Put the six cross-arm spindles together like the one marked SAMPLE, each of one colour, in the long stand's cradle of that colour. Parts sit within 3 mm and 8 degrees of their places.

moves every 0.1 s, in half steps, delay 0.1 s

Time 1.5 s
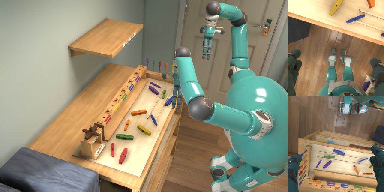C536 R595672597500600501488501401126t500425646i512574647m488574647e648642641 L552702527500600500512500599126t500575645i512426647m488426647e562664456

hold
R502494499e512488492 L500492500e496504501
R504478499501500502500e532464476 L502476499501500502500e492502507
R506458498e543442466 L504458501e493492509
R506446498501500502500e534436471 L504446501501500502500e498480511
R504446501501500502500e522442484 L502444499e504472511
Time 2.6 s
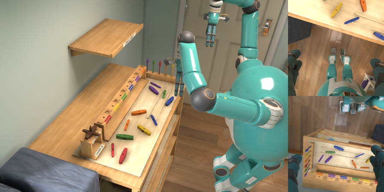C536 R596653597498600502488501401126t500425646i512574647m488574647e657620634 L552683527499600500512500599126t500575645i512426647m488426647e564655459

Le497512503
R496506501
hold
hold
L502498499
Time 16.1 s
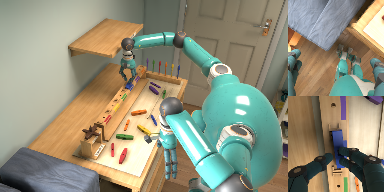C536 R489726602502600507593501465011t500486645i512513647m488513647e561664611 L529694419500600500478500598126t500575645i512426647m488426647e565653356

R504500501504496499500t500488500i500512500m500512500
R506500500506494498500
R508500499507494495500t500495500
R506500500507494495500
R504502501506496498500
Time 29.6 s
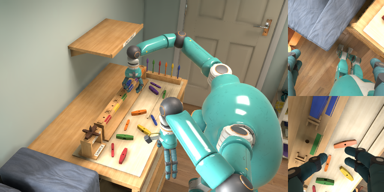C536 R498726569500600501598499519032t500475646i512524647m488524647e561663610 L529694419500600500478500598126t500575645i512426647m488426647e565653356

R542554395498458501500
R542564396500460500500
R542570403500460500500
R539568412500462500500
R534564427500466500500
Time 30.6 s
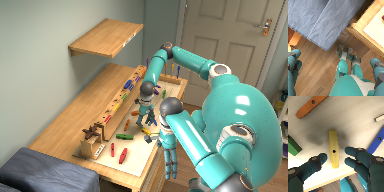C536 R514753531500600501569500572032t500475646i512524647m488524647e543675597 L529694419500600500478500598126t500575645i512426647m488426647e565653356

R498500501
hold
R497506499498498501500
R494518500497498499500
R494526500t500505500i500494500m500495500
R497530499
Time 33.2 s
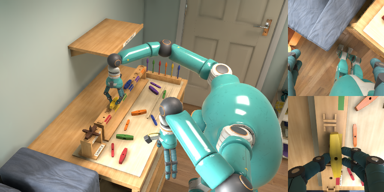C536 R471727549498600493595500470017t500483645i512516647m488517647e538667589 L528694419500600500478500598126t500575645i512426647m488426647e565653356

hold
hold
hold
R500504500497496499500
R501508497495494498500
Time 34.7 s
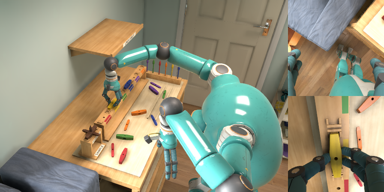C536 R469732551502600498593498465017t500483645i512516647m488517647e536669585 L529694419500600500478500598126t500575645i512426647m488426647e565653356

hold
Rt500509496i500492497m500492497
Rt500503499i500497499m500497499
Rt500499500i500501500m500501500
Rt500498500i500502500m500502500
Rt500497500i500503500m500503500
Rt500496500i500504500m500504500
Rt500495500i500505500m500505500
hold
Ri500503500
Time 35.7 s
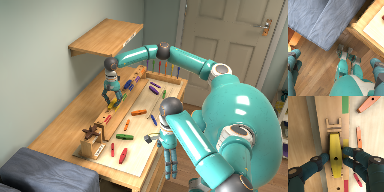C536 R469732551502600498594498465027t500477645i512521647m488522647e536670585 L529694419500600500478500598126t500575645i512426647m488426647e565653356

hold
R500498500
R500490500
R502480499
R502472489500498500500
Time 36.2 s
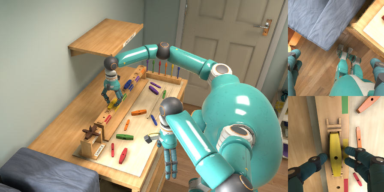C536 R470731551501600498594498465032t500475645i512524647m488524647e536669585 L529694419500600500478500598126t500575645i512426647m488426647e565653356

R503470473
R509470446502496499500
R514474419502496499500
R520486398500496500500
R525504388500496500500
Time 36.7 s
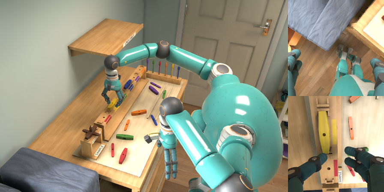C536 R472723537501600499594498467032t500475645i512524647m488524647e534665580 L529694419500600500478500598126t500575645i512426647m488426647e565653356

R528522385501496502500
R528536386
R529548395500498500500
R530558398500496500500e478520436
R530568403
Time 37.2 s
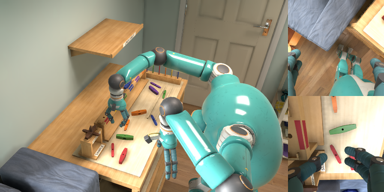C536 R480732506501600499595499470032t500475645i512524647m488524647e528667566 L529694419500600500478500598126t500575645i512426647m488426647e565653356

R529572407500498500500
R524568424501498502500
R520560440501498502500
R512546462
R509530478500498500500
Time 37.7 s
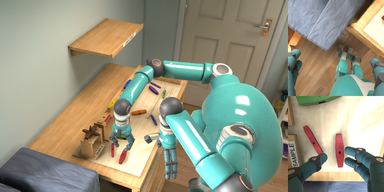C536 R486750485500600500596500472032t500475645i512524647m488524647e524676549 L529694419500600500478500598126t500575645i512426647m488426647e565653356

R503514490
hold
hold
hold
R500512500
R503524501t500504500i500495500m500495500
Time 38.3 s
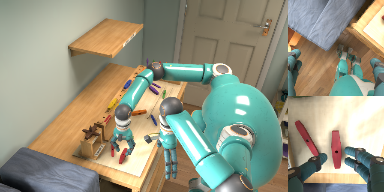C536 R487753483500600500596500473032t500475645i512524647m488524647e524678547 L529694419500600500478500598126t500575645i512426647m488426647e565653356

R503532501t500510500i500494500
R502530499t500505500m500495500
R502518499t500505500i500494500m500494500
Rt500501500i500498500m500497500
R500500500t500505498i500497498m500497498
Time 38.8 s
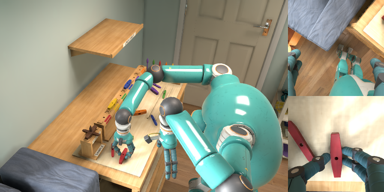C536 R487759483500600500596500473020t500481645i512519647m488518647e524682546 L529694419500600500478500598126t500575645i512426647m488426647e565653356

Rt500510496i500494497m500494497
Rt500514495i500491497m500491497
R498488501t500512495i500491497
R496472506498500501500m500491497
R488450521498502501500i500490497
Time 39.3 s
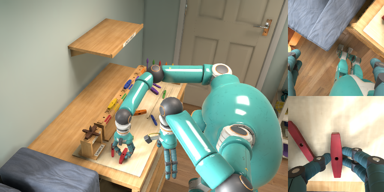C536 R487758483500600500596500473017t500484645i512518646m488518646e524682546 L528694419500600500478500598126t500575645i512426647m488426647e565653356

R478434539498504501500t500511496
R467422556496504501500
R459416571496504501500
R455418579496504499500
R453422584496504501500
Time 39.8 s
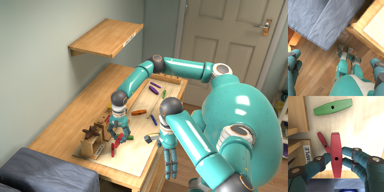C536 R480740496499600497596501470017t500483645i512518646m488518646e525672557 L529694419500600500478500598126t500575645i512426647m488426647e565653356

R449434590496504501500
R447448590496506501500
R443476581498506501500
R446502563498504501500
R459518540
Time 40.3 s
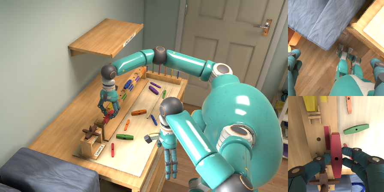C536 R466725519498600494594500466017t500483645i512518646m488518646e528667566 L529694420500600500478500598126t500575645i512426647m488426647e565653356

R472518518
R487510506501500502500
hold
hold
hold
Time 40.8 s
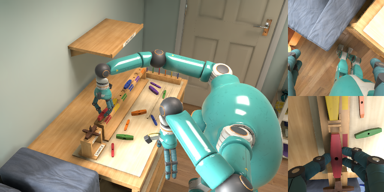C536 R460728525498600493594500465017t500483645i512518646m488518646e527670564 L529694419500600500478500598126t500575645i512426647m488426647e565653356

R499504498501496497500
R499508498501492496500
R500510500
R501510504499498498500
R503508509502498499500
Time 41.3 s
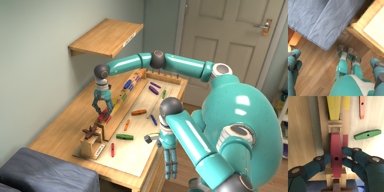C536 R460730525500600493595498469017t500483645i512518646m488518646e527671563 L528694419500600500478500598126t500575645i512426647m488426647e565653356

R505506513506500498500
R501506508508506497500
R498506501509510497500
R497506499508504497500
R499504498504498499500
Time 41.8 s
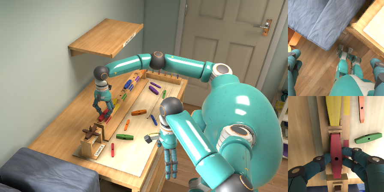C536 R460731526502600499594498465017t500483645i512517646m488517646e526672560 L529694419500600500478500598126t500575645i512426647m488426647e565653356

hold
R499502498
hold
hold
Rt500509497i500493498m500493498
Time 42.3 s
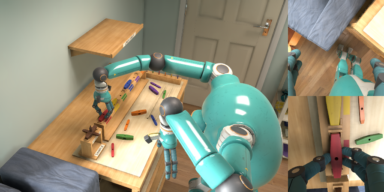C536 R460732526502600500594498466017t500483645i512517646m488517646e526672559 L529694419500600500478500598126t500575645i512426647m488426647e565653356

Rt500503499i500498499m500498499
Rt500499500i500501500m500501500
Rt500498500i500502500m500502500
Rt500497500i500503500m500503500
Rt500496500i500504500m500504500
Rt500495500i500504500m500504500
Rt500496500
Rt500497500
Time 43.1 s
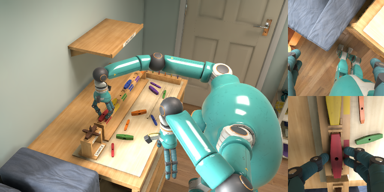C536 R460732526502600500594498466028t500477645i512523647m488523647e526672559 L529694419500600500478500598126t500575645i512426647m488426647e565653356

hold
R500498500
R501488502
R502478499500502500500
R508472497502514499500
R517468494502530499500
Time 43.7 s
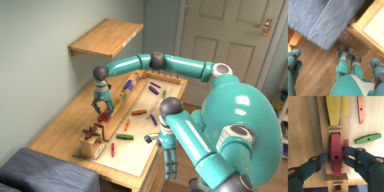C536 R460729526502600500593498464031t500475645i512524647m488524647e526670560 L529694419500600500478500598126t500575645i512426647m488426647e565653356

R538470487500552500500
R559480480501572502500
R570506476503582501500
R573538473500586500500e514492542
R569576474499586498500e509508533
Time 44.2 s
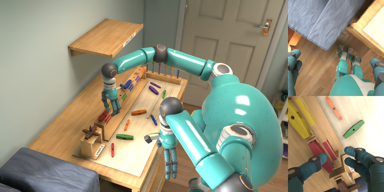C536 R472725522500600501564500423031t500475645i512524647m488524647e529664569 L529694420500600500478500598126t500575645i512426647m488426647e565653356

R562596478499582498500
R549598483499570498500
R534584488500556500500
R521564493500542500500
R509538495500528500500
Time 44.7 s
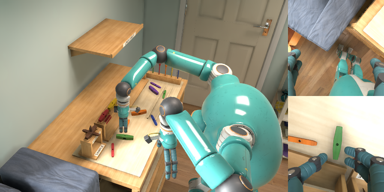C536 R487748517500600500501500400031t500475645i512524647m488524647e530670574 L529694419500600500478500598126t500575645i512426647m488426647e565654356

R501514497498514501500
R500504500
R501500502500500500500
hold
R500502500
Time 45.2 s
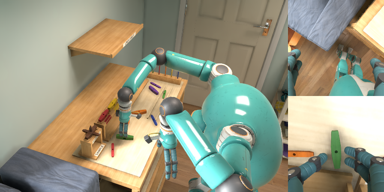C536 R488753516500600500487500401031t500475645i512524647m488524647e530672574 L529694419500600500478500598126t500575645i512426647m488426647e565654356

R499512498
R501524497500498500500t500503500i500496500m500496500
R502532499t500510500i500495500m500495500
R500530500i500495500m500495500
R498518501t500504500i500495500m500495500
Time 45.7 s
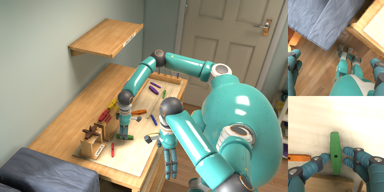C536 R488758516500600500488500401022t500481645i512520647m488520647e530675574 L529694419500600500478500598126t500575645i512426647m488426647e565654356

Rt500499500i500498500m500498500
Rt500504499i500496499m500497499
Rt500511496i500494498m500494498
R502498499t500514495i500491497m500492497
R501492502500498500500m500491497
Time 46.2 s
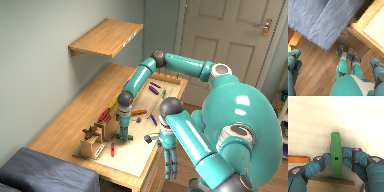C536 R488759516500600500488500401018t500483645i512518647m488518646e529676573 L529694419500600500478500598126t500575645i512426647m488426647e565654356

R499482504500494500500t500513495i500490496
R502470518500484500500t500512495m500490496
R504458537498472501500
R504442560498460501500
R504430579499450503500
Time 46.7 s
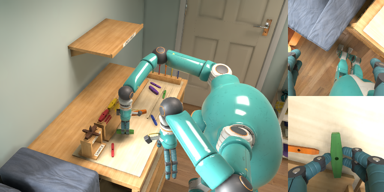C536 R489752522500600499505499400017t500484645i512518646m488518646e532673578 L528694419500600500478500598126t500575645i512426647m488426647e565654356

R502424592497444503500
R501426599497440503500
R497430602499436503500
R492436604499434503500e551476550
R482446608498432505500e547484543
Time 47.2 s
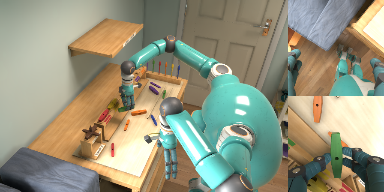C536 R489732548498600496556498417017t500484645i512518646m488518646e545664596 L529694419500600500478500598126t500575645i512426647m488426647e565654356

R474458608498432505500e537496534
R468486596499438504500e517508518
R462504574499448504500
R467518545501464504500
R475518519501480504500
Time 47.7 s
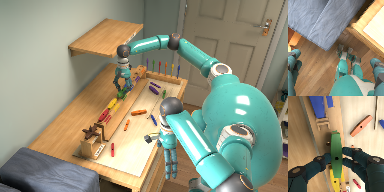C536 R481726573498600493591499459017t500484645i512518646m488518646e552664604 L529694420500600500478500598126t500575645i512426647m488426647e565653356

R487510506501490502500
hold
hold
hold
R500504500503496497500
R498508501502492495500
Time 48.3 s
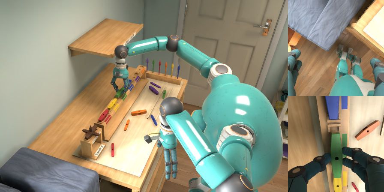C536 R479728574498600493594500465017t500484645i512518646m488518646e551666603 L529694419500600500478500598126t500575645i512426647m488426647e565653356

R497510499501494496500
R501510502
R503510508502500499500
R505508513506500498500
R501506510508506497500
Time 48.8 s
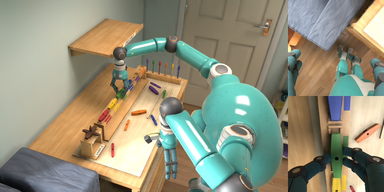C536 R479730575501600495595498469017t500484645i512518646m488518646e549667601 L529694419500600500478500598126t500575645i512426647m488426647e565653356

R499504503509510497500
R497506499508504497500
R499504498504498499500
R501502497
hold
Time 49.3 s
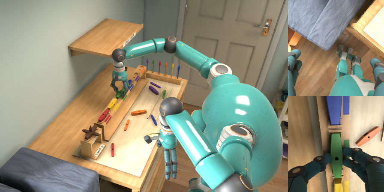C536 R479732576503600501594497466017t500484645i512518646m488518646e547667600 L528694419500600500478500598126t500575645i512426647m488426647e565653356

hold
Rt500510496i500493498m500493498
Rt500503499i500497500m500498500
Rt500499500i500501500m500501500
Rt500498500i500502500m500502500
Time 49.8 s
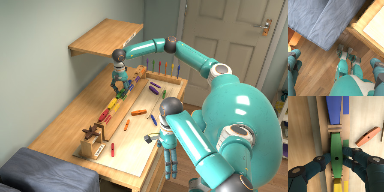C536 R479732576503600501594498466019t500483645i512519647m488519646e547667600 L529694419500600500478500598126t500575645i512426647m488426647e565653356

Rt500497500i500503500m500503500
Rt500496500i500504500m500504500
Rt500494500m500504500
Rm500502500
hold
hold
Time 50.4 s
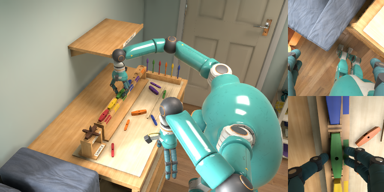C536 R479732576503600501594498466031t500476645i512523647m488523646e547667600 L529694419500600500478500598126t500575645i512426647m488426647e565653356

hold
R500490500
R500480500
R506474498500508500500
R519472493500518500500
R542472486501534502500
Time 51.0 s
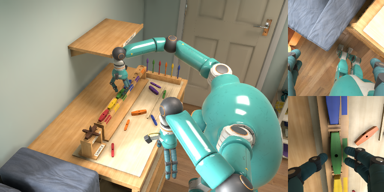C536 R479728575503600501593498464031t500475645i512523647m488523646e548666600 L529694419500600500478500598126t500575645i512426647m488426647e565653356

R562480478501548502500
R574508476500558500500
R581542476500564500500
R572576481500562500500
R559594486498556501500e524516521
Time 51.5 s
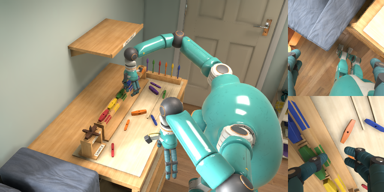C536 R496729570501600501568500427031t500475645i512523647m488523646e559662608 L529694419500600500478500598126t500575645i512426647m488426647e565653356

R544594491498548501500e511522513
R530580494500536500500
R516560499500526500500
R506534498498518501500
R502516499
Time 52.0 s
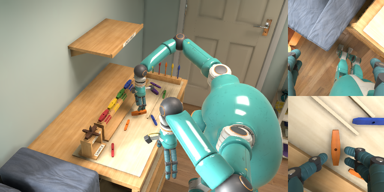C536 R506751568500600500534500406031t500475645i512523647m488523646e562668612 L529694419500600500478500598126t500575645i512426647m488426647e565654356

hold
hold
R498512501
R499524503502498499500t500504500i500495500m500496500
R501530502t500505500m500495500
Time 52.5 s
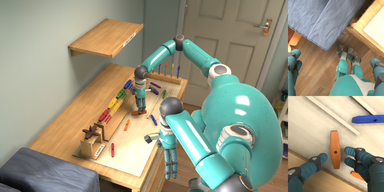C536 R507754568500600500531500405031t500475645i512523647m488523646e561669612 L529694419500600500478500598126t500575645i512426647m488426647e565654356

R500530500i500495500
R500518500t500505500i500495500m500495500
Rt500505500i500495500m500495500
R500500500t500500501i500499500m500498500
Rt500504498i500496498m500497499
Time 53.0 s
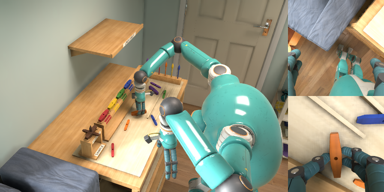C536 R507759568500600501531500405019t500481646i512517647m488518647e560672611 L529694419500600500478500598126t500575645i512426647m488426647e565654356

R500500500t500510496i500493497m500494498
R501492502500498500500t500513494i500490496m500491496
R499480504500494500500
R501466521500488500500t500513496i500490497m500490497
R504452541500480500500t500512496
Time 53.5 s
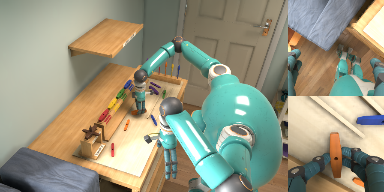C536 R507757568500600501533500406017t500483645i512517646m488517646e561671612 L528694419500600500478500598126t500575645i512426647m488426647e565654356

R506436566502474499500
R507424587502470499500i500489496
R506424602502470499500e558468520
R506428608502470499500e552472516
R506436614504468499500e547482513
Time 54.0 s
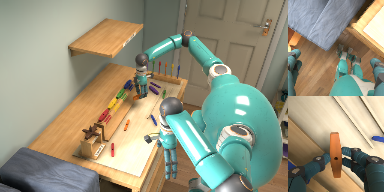C536 R508740588500600502555501416017t500483645i512517647m488517647e574664617 L529694419500600500478500598126t500575645i512426647m488426647e565653356

R503446620504466499500e537490510
R502456622502466499500e523494507
R501466626504466499500
R500478629504466499500
R498490630504466499500
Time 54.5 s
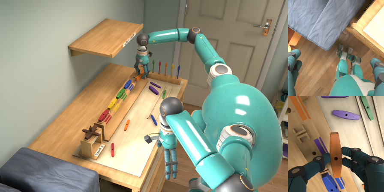C536 R509726621501600504577501437017t500483645i512516647m488517647e583661620 L529694419500600500478500598126t500575645i512426647m488426647e565653356

R496504616503466497500
R492514600503468497500
R492516568504476499500
R492514539504482501500
R494508515
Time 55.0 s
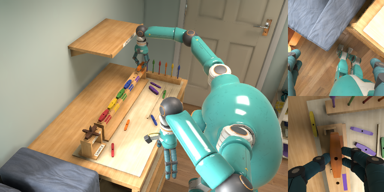C536 R508727649503600505592499460017t500483645i512516646m488517647e577665619 L528694420500600500478500598126t500575645i512426647m488426647e565653356

R498504505
hold
hold
R501504497501502496500
R501508497500504494500
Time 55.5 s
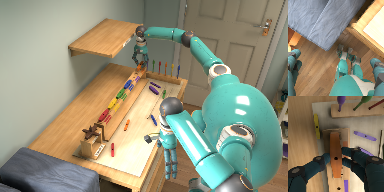C536 R508728652502600507593500464017t500483645i512516646m488517647e575666618 L529694419500600500478500598126t500575645i512426647m488426647e565653356

R499510498502504495500
R499510498
R497508492498500501500
R496506489494498502500
R495506493491494503500
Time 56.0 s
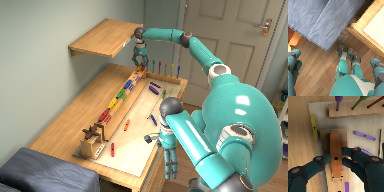C536 R508730651506600507593497462017t500483645i512516647m488517647e574667618 L529694419500600500478500598126t500575645i512426647m488426647e565653356

R496506499491492503500
R499504503492496503500
R501504502496502501500
hold
R500502500
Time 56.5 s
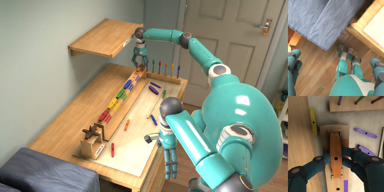C536 R507732650503600500594497465017t500483645i512516646m488517647e573668618 L529694419500600500478500598126t500575645i512426647m488426647e565653356

hold
hold
Rt500509497i500493498m500492497
Rt500503499i500497499m500497499
Rt500499500i500501500m500501500
